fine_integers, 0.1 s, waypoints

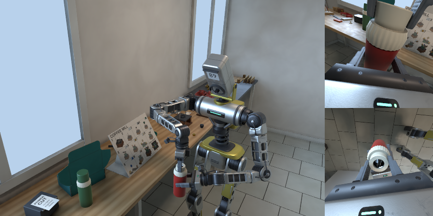R 461 -1 223, 1 1 -100, -91 -41 -1, 49. L 463 -5 131, 45 -87 -21, -88 -47 1, 68. Base. Camera 1380 613 1010, -72 -58 -38, -63 77 1
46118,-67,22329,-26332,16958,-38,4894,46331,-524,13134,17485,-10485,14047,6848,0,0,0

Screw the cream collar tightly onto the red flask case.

46068,-76,22389,-26472,16747,-36,6194,46292,-509,13278,17489,-10440,14166,5867,-10,10,1
